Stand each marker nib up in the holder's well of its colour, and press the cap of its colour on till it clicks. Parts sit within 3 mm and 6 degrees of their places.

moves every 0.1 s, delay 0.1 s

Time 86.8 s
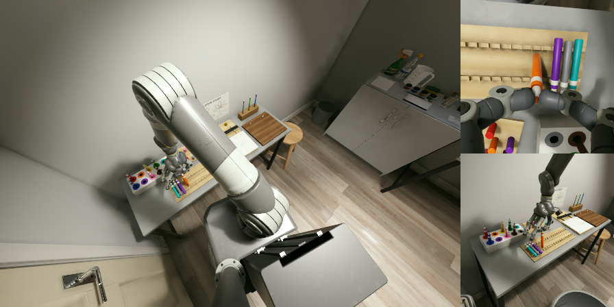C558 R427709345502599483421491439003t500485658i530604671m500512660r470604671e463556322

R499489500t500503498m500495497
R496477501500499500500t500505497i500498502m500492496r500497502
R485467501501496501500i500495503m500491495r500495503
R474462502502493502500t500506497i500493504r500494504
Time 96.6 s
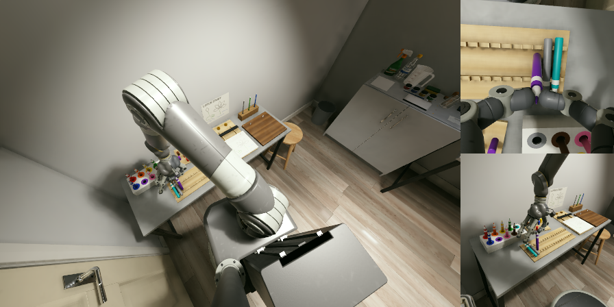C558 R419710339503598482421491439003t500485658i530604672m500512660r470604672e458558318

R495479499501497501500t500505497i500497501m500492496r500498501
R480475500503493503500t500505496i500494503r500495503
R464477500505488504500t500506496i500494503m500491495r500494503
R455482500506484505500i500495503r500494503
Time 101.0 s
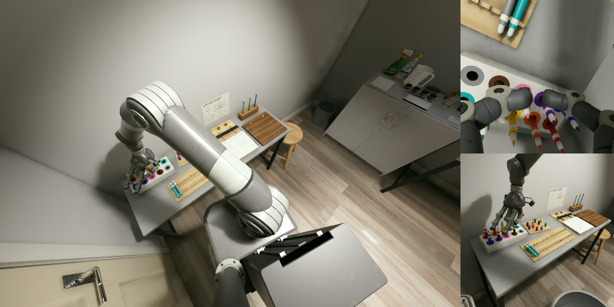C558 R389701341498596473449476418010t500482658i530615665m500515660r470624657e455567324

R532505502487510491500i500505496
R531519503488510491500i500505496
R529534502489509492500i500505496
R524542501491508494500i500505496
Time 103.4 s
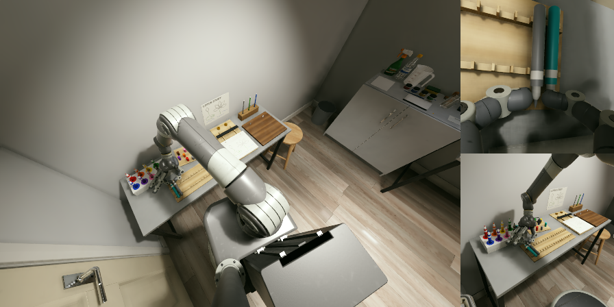C558 R407734342505583444427464441008t500483658i530623659m500515660r470624657e453600343

Rt500505500m500495500
Rt500499500m500495500
Rt500501499i500502498m500497498r500499501
Rt500502498i500498502m500496497r500494505
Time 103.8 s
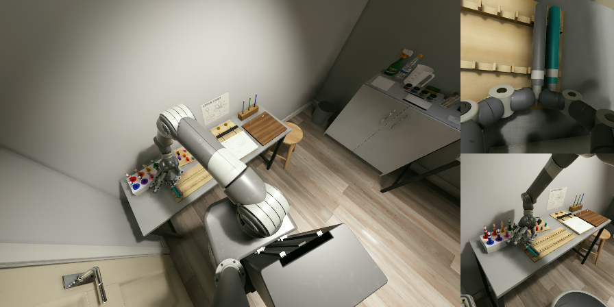C558 R407734342505583444427464441003t500484659i530622659m500511661r470624657e453600343

R501499500i500495504r500493506
R502493501t500504498i500494505m500495498r500492506
R504486503i500495504r500492506
R506478502505501500500r500492506
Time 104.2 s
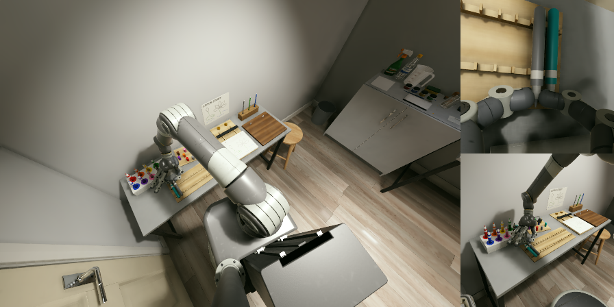C558 R408731343505583444427464441003t500485659i530615665m500511661r470615664e454598344

R508472500509502499500i500498501m500495497r500492505
R509468497513503499500r500492505
R509469496515503499500e501448468
R508473493514502499500i500496503r500496502
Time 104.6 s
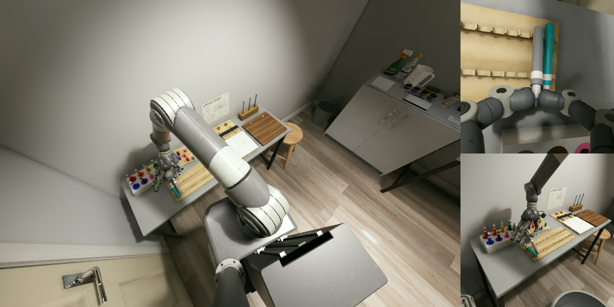C558 R411718342503592460424476439003t500485659i530613667m500511661r470606670e456576334

R508478489513502499500i500494504
R507483487512502499500i500496503
R506486486510501499500
R504491488507500499500
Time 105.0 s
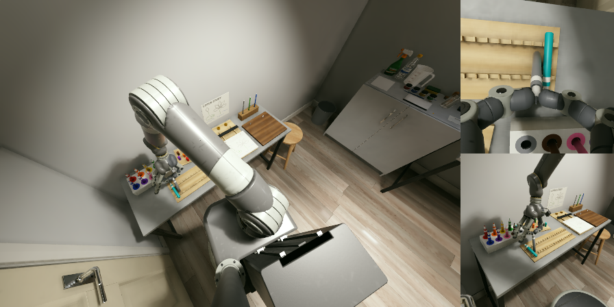C558 R414710338503597477422488438003t500485659i530608670m500511661r470604671e456561320

R502496493505500499500i500501499
R501499498
R501500499
Ri500498501
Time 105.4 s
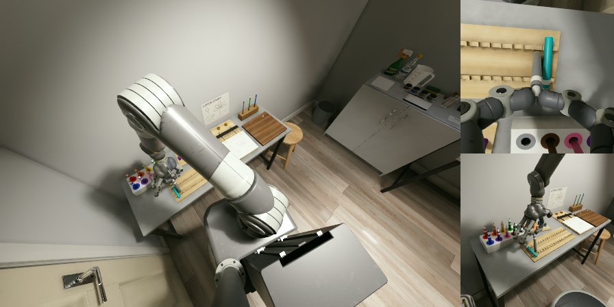C558 R415709336504598481422491438003t500485659i530609669m500511661r470604671e456559316

hold
R500498500i500497501m500494496
R500491500t500506497i500496502m500491495r500498502
R499483501500499500500t500506496i500494503r500495503
R493477509503495502500i500492504r500493504
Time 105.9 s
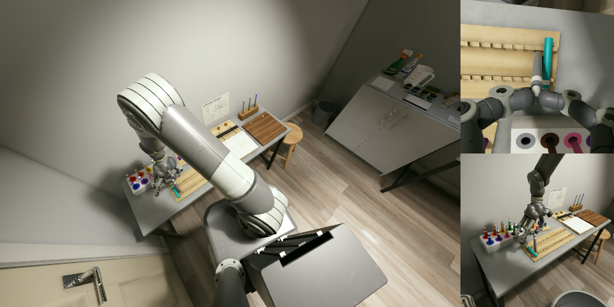C558 R415707336504598481422491437003t500485659i530605671m500511661r470603672e458557315

R487476518505490505500i500492504r500494503
R484480523506488506500
R483486525507487507500
R482492525508487507500i500498501m500490494r500498501e502499500
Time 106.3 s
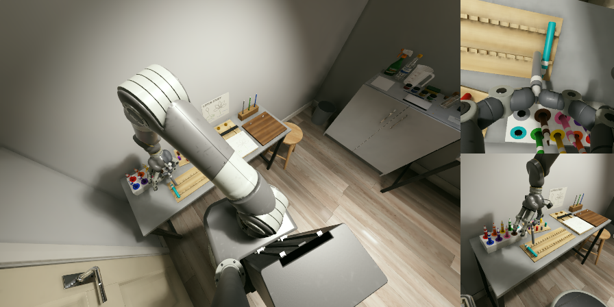C558 R409698344499599489433491426003t500485658i530597675m500511661r470597675e462553314

R483497525508487507500e500502502
R482500524508487507500
R483500525508488507500
R485500523507489507500
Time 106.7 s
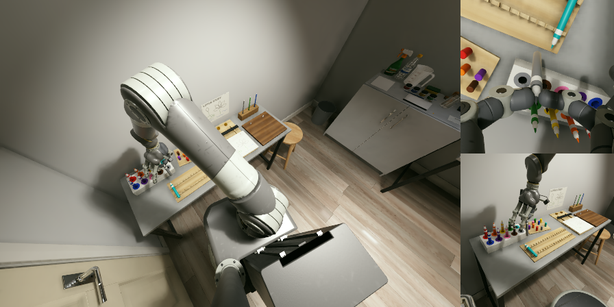C558 R401696355490599500451495413003t500485658i530595676m500511661r470595676e462554317

R486499521506490506500
R490500515505492504500
R494500509503495503500
R496499503
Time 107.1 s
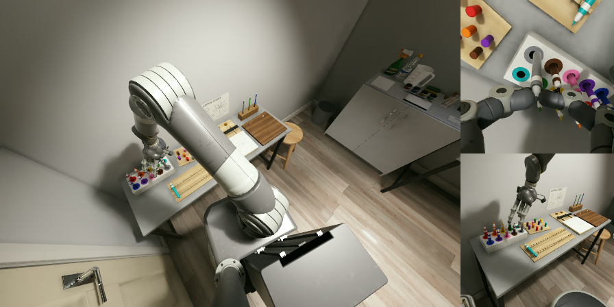C558 R396696363482598506463499407003t500485658i530595676m500511661r470595676e463556321

R499499502501499501500
hold
hold
R502505500501501501500
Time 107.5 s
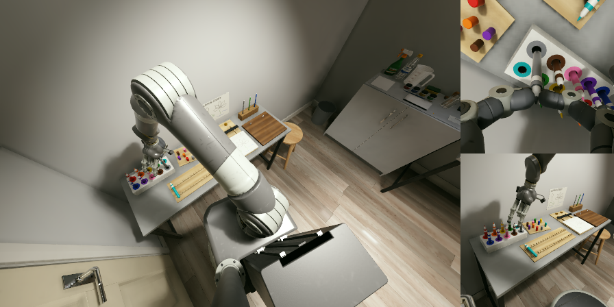C558 R395696364481598507465499406003t500485658i530595676m500511661r470595676e463555321

R502510501
R502512501501500501500
R501513501
R501517499
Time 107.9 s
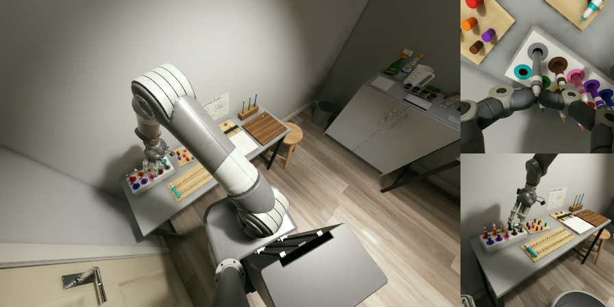C558 R396700365479598508464500407003t500485658i530595676m500511661r470595676e462558322

R500521499
R500519500
R500514500t500505497m500493496
R500507500t500502499m500497499
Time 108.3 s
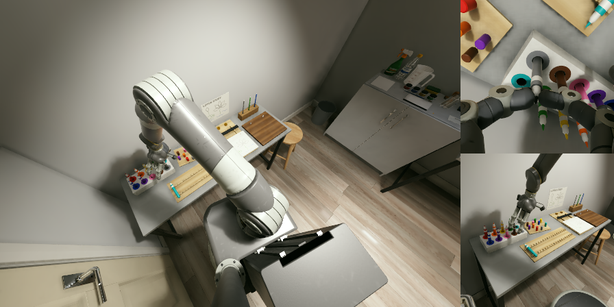C558 R396708364480598508464500407003t500485659i530595676m500511661r470595676e459563325

R500503500t500499500m500501500
Rt500498500m500502500
Rt500496500m500504500
Rt500498500i500508496m500504500r500508496
